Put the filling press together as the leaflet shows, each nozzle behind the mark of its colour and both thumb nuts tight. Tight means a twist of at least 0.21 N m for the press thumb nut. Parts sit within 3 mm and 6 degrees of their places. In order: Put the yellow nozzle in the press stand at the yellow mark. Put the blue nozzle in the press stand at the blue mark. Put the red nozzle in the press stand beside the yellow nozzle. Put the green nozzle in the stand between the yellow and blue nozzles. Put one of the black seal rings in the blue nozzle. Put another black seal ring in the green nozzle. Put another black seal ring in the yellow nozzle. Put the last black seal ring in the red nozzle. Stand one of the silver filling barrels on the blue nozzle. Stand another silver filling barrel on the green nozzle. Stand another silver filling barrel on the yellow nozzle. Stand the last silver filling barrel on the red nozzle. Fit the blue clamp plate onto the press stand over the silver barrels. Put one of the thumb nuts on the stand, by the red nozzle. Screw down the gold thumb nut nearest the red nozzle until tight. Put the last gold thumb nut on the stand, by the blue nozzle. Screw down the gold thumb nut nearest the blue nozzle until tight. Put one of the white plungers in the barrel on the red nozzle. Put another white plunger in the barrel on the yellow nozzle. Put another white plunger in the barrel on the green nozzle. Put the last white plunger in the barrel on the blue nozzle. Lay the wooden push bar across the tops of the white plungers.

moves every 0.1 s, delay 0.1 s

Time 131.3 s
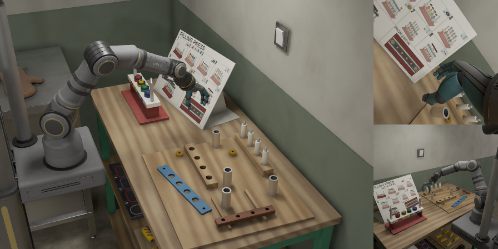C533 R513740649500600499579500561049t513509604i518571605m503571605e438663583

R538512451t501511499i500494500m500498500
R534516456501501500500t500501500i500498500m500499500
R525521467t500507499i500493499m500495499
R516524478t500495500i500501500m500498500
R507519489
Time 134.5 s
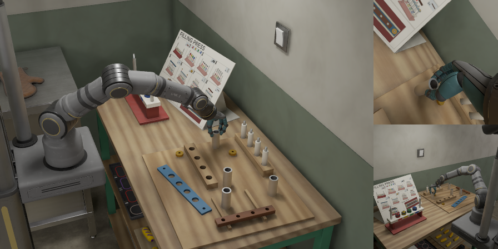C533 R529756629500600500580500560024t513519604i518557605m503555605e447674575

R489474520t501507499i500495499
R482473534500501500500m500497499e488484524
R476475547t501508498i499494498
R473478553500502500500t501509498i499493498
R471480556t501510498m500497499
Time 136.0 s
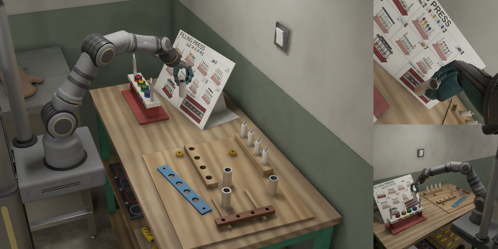C533 R492729688500600500584500555023t513519604i517556605m503555605e427661606

R437483512500502500500
R437487504500502500500
R441491501
R453503499
R467512498
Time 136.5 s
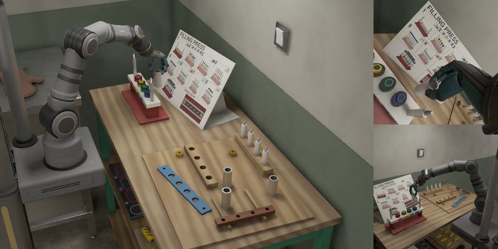C533 R466723693500600500585500552023t513519604i517556605m503555605e414655605

R482513498
R492508498
hold
hold
hold
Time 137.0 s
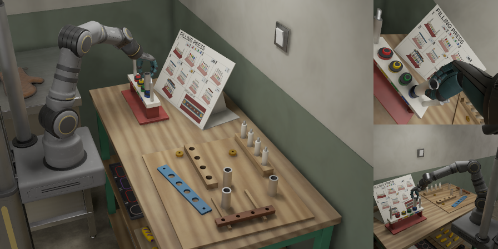C533 R460727693500600500585500552023t513519604i517556605m503555605e412654605

R501501498500501501500
R503503499500501502500e511506507
R502504499
R502504499
R500503498
R499503498t500510498
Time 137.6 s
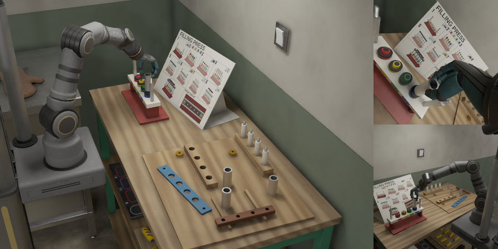C533 R461728693498600500586502552023t513519604i517556605m503555605e414655605

R499504498
R499505498
R500506498
R500506498
hold
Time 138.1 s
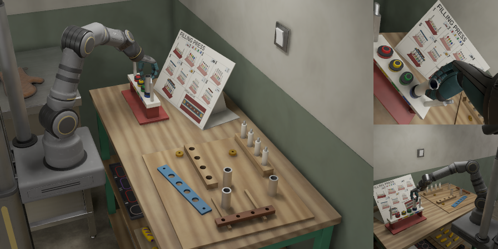C533 R461730693498600500586502552023t512519604i517556605m503555605e415655606

R499502498
hold
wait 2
Rt500505499i500496499m500499499
Rt501500500i500499500m500499500
Rt500499500i500501500m500501500
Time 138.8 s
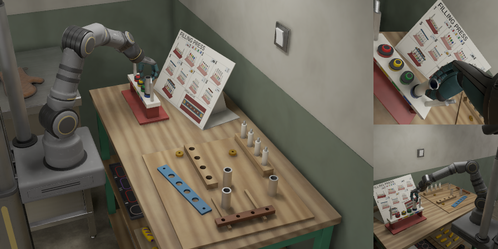C533 R461731693498600500586502552024t512519604i517556605m503555605e415655606

Rt500499500i500502500m500502500
Rt500498500i500503500m500503500
Rt500497500i500503500m500503500
Rt500492500i500508500m500511500
Rt500494500i500508500
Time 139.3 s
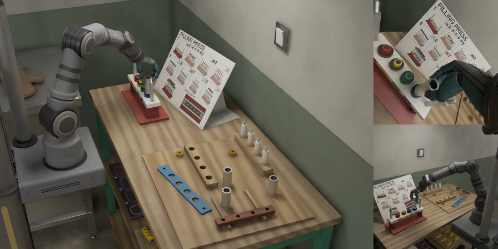C533 R461731693498600500586502552031t512516604i518560605m503558605e415655606

Rt500496500
Rt500499500
hold
hold
R500495498
R500484497
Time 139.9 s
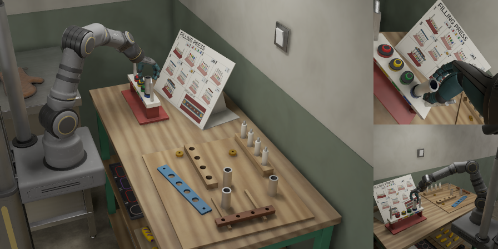C533 R461731693498600500586502552044t512511604i518567605m503568605e415655606

R503473491
R510466480
R518470467
R527482454500501500500
R531496446
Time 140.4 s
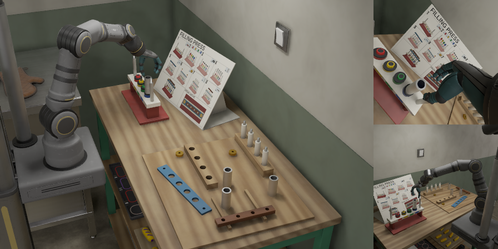C533 R465720686498600500586501552044t512511604i518567605m503568605e411652598

R534506443500502500500
R534511442
R534513441
R534512441500501500500
R534512441
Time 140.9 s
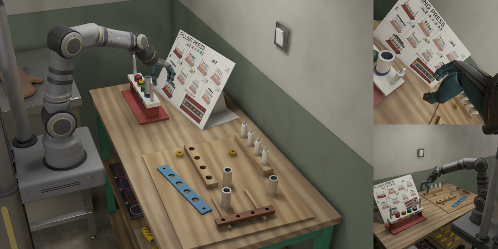C533 R480723663498600500587501550044t512511604i518567605m503568605e407650591

R534512441500501500500
R533513441
R533513440499502499500
R533513441
R534513441
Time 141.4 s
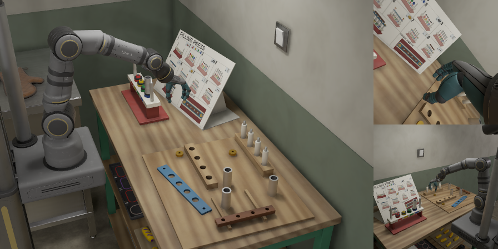C533 R494728639499600500588501548044t512511604i518567605m503568605e410650588

R534513441500501500500
R534514440500501500500
R533514441
R534514441500501499500
R534513441
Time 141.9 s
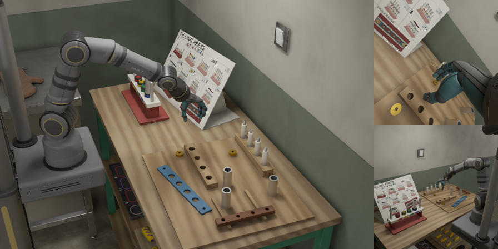C533 R509734615499600500588501547044t512511604i518567605m503568605e420653582

R533513441500501499500
R533513442500502499500
R533514442e527519476
R534514442
R532515444500501499500
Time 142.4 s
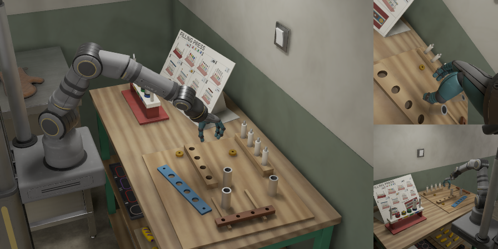C533 R524739591499600500589501545044t512511604i518567605m503568605e432661571

R530517447
R525521456
R518525469500501499500
R510523482
R504515492
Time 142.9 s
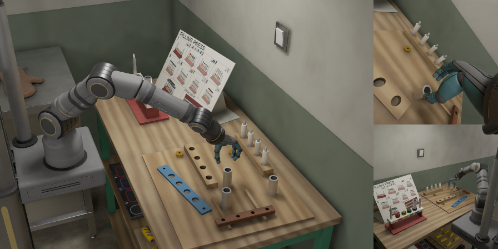C533 R535747572500600500590500544044t512511604i518567605m503568605e441672563

hold
R500502498
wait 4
R500501499
hold
hold
R499507499
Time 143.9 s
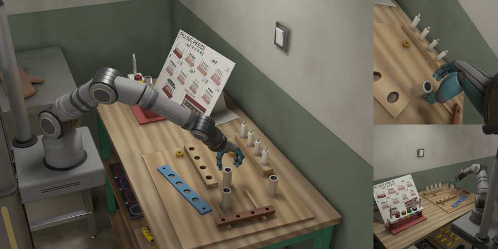C533 R536750571500600500590500544044t512511604i518567605m503568605e442673562

R499513499
R499518499
R499517499
R499512499
hold
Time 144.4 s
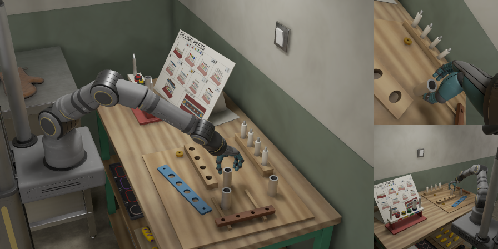C533 R536755571500600500590500544044t512511604i518567605m503568605e443675561

hold
hold
hold
Rt500506500i500495500m500495500
hold
Ri500495500m500495500
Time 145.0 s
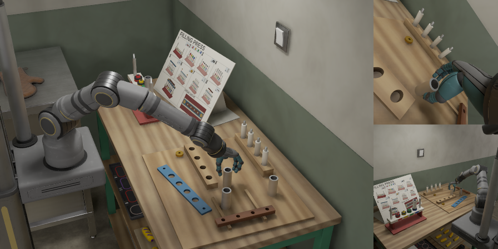C533 R535756571500600500590500544037t512514604i518564605m503564605e443675561

Rt500504500i500495500m500495500
Rt500504500i500495500m500495500
Rt500504500i500495500m500495500
Rt500504500i500495500m500495500
Rt500504500i500495500m500495500
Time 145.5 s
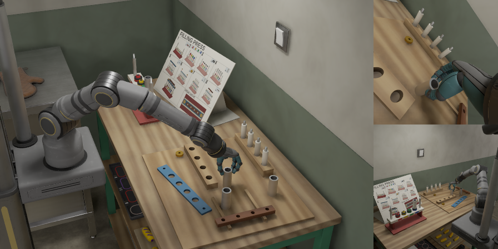C533 R535756571500600500590500544026t513519605i518558605m503557605e443675561

Rt500501500i500499500m501500500
Rt500505499i500497499m500500499
Rt501510498i500495498m500499499
Rt501512497i500493498m500497499
R500495499t501509498i500494499
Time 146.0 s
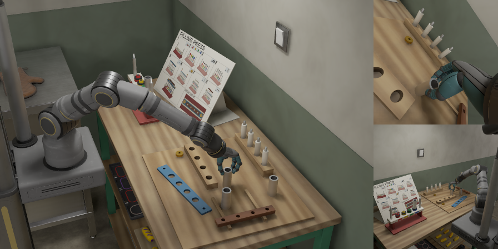C533 R535756571500600500590500544024t513521604i518557605m503557605e443675561

R499485500t501507498m500496499
R496471505
R491459512
R485454522m500498500
R479454533
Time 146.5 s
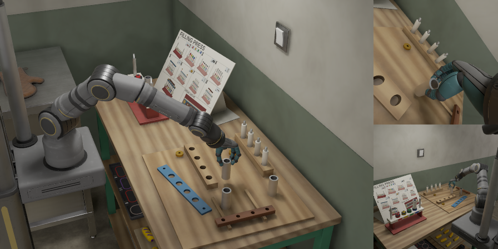C533 R533744575501600500590500544024t513520604i518556606m503556605e438668565

R474459542t501510498i499494498m501497499
R471465547t501511498i499493498
R468470550
R467473552
R467475553
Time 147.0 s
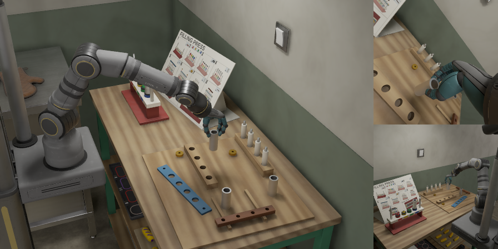C533 R521729596501600500590499544023t513520604i518556605m504556605e425656576

R467475553
R467476552
R466475552
R466476552
R466476553
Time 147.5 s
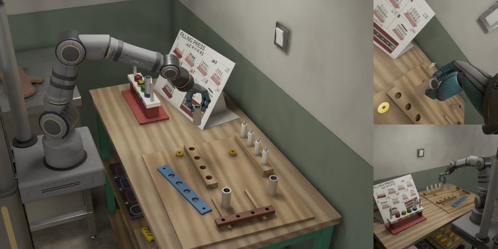C533 R507718619501600500590499544023t513520604i518556605m504556605e411650585

R467476553
R467476552
R466477552
R466478553
R466479553
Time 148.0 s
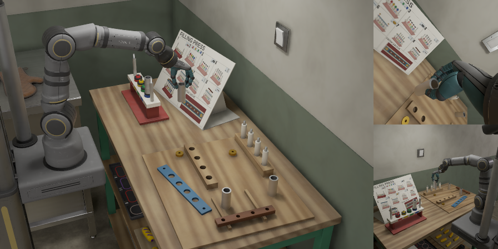C533 R493708643501600500590500544023t513520604i518556605m504556605e403649588

R466479553
R466480554
R465482554
R465484554
R465487555
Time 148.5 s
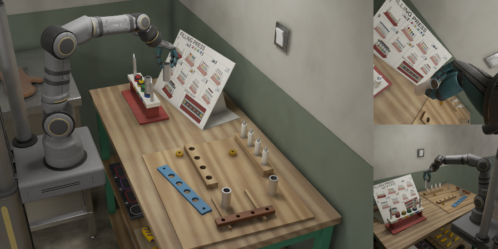C533 R479700667500600500590500544023t513520604i518556605m504556605e405649591

R465490555
R465494555
R465502554
R465512553
R469527548
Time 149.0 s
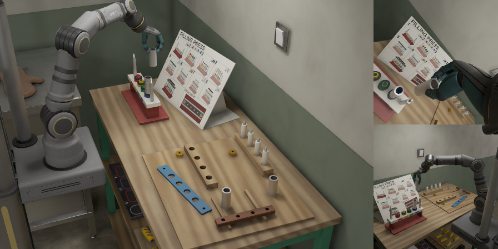C533 R464698691500600500590500544023t513520604i518556605m504556605e413653601

R474541540
R480552529
R486557518e513517526
R491554509
R495547503
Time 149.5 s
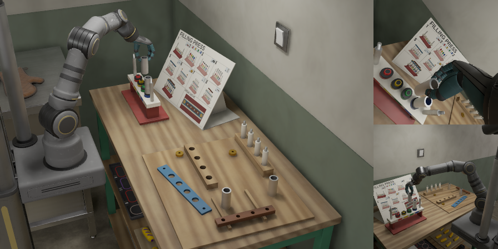C533 R456719704500600500590500544023t513520604i518556605m504556605e418659611

R497534500
hold
R500507498
hold
hold
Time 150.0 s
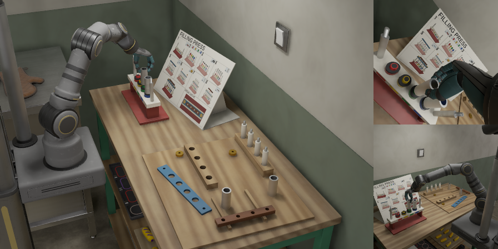C533 R456727705500600500590500544023t513520604i518556605m504556605e419660613

hold
hold
hold
R499499497
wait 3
R499501499500500499500
R499502499
R499504499
R499505498
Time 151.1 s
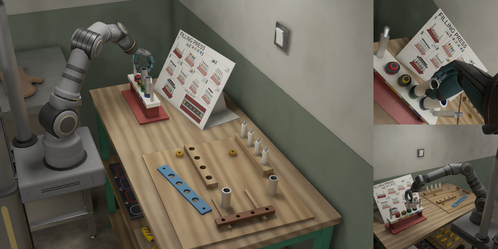C533 R456728705501600500590499544023t513520604i518556605m504556605e419660613

R499506498
R500507498
R500507498
R500506498
R499504498
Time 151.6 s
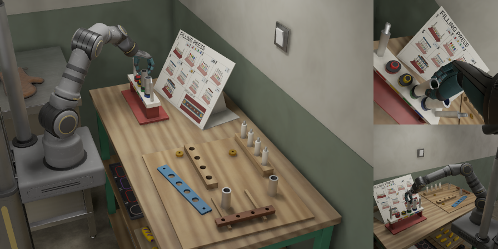C533 R456730705501600500590499544023t513520604i518556605m504556605e420661614

R499502498500500500500
hold
hold
hold
Rt500506499i500496499m500498499
Rt500501500i500499500m500499500
